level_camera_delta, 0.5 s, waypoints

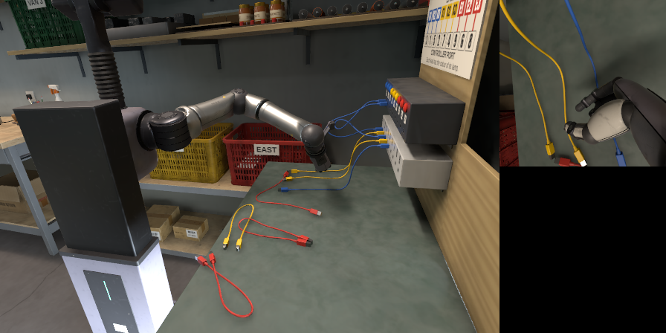R 226 410 982, -2 38 93, 45 83 -33, 10, tips 12 23 104, 13 56 106, 5 36 62, -8 34 55. Base. Camera 521, -3 39 92, 100 7 0

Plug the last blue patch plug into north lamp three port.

R442534503500390463500t500500500i500500500m500500500r500500499 B500500500
